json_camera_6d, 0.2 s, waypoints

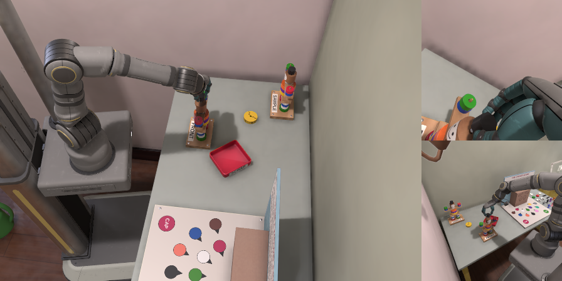R -33 -147 1288, -2 54 84, 50 -73 48, 19, tips 13 24 104, 17 55 105, 3 55 105. Base. Camera 1961, -1 -56 -83
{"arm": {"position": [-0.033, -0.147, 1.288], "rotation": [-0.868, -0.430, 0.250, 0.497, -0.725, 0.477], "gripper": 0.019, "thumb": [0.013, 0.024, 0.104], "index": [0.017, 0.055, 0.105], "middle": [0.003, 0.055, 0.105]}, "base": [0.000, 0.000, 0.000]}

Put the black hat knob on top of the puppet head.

{"arm": {"position": [-0.034, -0.141, 1.296], "rotation": [-0.868, -0.430, 0.250, 0.497, -0.726, 0.476], "gripper": 0.005, "thumb": [0.014, 0.034, 0.101], "index": [0.017, 0.048, 0.103], "middle": [0.003, 0.053, 0.104]}, "base": [0.000, 0.001, 0.000]}
